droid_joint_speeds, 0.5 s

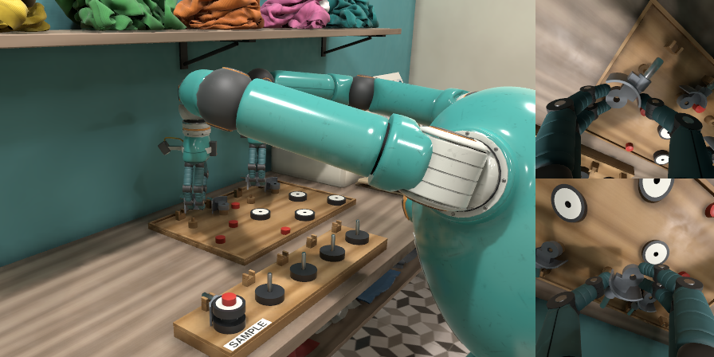R joints 113 50 -68 83 93 -97 -55, 574 -108 93, 0 1 -100, -39 92 1, 33, tips 0 -25 145, 12 25 146, -12 25 146. L joints 129 47 -95 71 -70 82 -18, 611 98 92, 1 0 -100, 39 -92 0, 33, tips 0 25 145, 12 -26 147, -12 -25 146. Torso joints 368. Base. Camera -19 941 468, 45 -84 -30, -88 -48 1

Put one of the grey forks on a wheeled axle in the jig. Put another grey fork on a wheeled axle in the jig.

[0.09, -0.16, 0.07, 0.57, 0.09, -0.04, 0.76, 0.86, 0.000, 0.000, 0.000, 0.000, 0.000, 0.000, 0.000, 0.000, 0.000, 0.13, 0.73, -0.06, 1.06, -0.03, -0.08, 0.32, 0.85, 0.000, 0.000, 0.000, 0.000, 0.000, 0.000, 0.000, 0.000, 0.000, -0.004, 0.000, 0.000, 0.000]
